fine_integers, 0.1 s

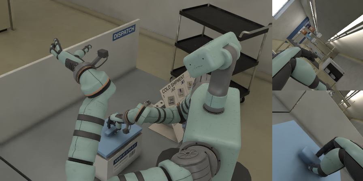R 385 -224 1041, 20 -9 -97, 89 -40 22, 9, tips 13 25 104, 13 55 105, 6 38 53. L 444 64 1578, 23 -97 8, -97 -24 -9, 81, tips 13 10 103, 18 -89 104, 3 -89 105. Base. Camera 71 944 2036, 16 -83 -54, -97 -23 7
38546,-22410,104053,24706,16049,1803,900,1306,2476,10414,1256,5509,10460,584,3764,5272,44420,6398,157758,12768,-11101,14905,8060,1270,1027,10333,1783,-8900,10427,341,-8948,10526,0,0,0

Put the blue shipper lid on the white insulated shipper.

38484,-22363,103987,24748,16154,1729,0,1643,5312,9118,1848,2658,9084,583,3715,5338,44436,6383,157755,12775,-11110,14902,8060,1268,1025,10334,1784,-8896,10429,341,-8945,10527,9,4,-2
